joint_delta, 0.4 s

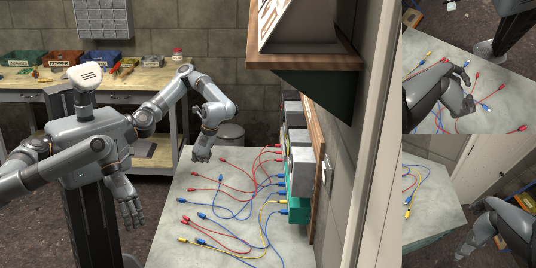R joints 79 58 -48 113 -113 95 -114, 503 -49 201, 0 0 -100, 100 0 0, 96, tips 17 -13 122, 29 106 123, 6 107 125, -18 107 121. L joints 54 125 -54 119 -56 91 123, 303 376 175, -36 49 -79, -18 80 58, 9, tips 17 -28 108, 26 -64 109, 6 -44 75, -13 -40 66. Torso joints 566. Base. Camera 1515 -448 1002, -74 50 -45, 57 82 -3

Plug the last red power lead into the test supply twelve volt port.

R500500500499500499499500 L495483508496497498532501t500500500i500500500m500500500r500500499 B500500500
